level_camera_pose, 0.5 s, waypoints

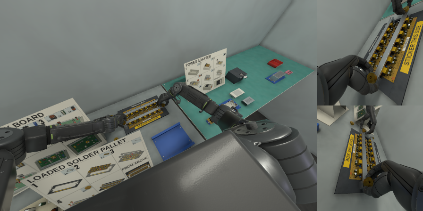R 36 650 449, 1 100 0, -100 1 6, 20, tips 12 24 104, 20 56 106, 6 56 105, -8 34 53, -17 33 48. L -231 649 305, 1 100 -1, -1 -1 -100, 33, tips 13 -16 104, 20 -62 105, 5 -61 105, -8 -34 50, -18 -34 45. Base. Camera 1498, 0 83 56, 100 0 0
R509662362501600500400501506020t500500500i500500500m500500500r500500500l500500500 L442662326501600499499499400033t500500500i500500500m500500500r500500500l500500500 B500500500

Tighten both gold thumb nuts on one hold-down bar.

R509662362500600500468500595005t502511497i499493498m500492497r500500497l500500497 L443663327502600499583498445033m500499500r500500504l501501505
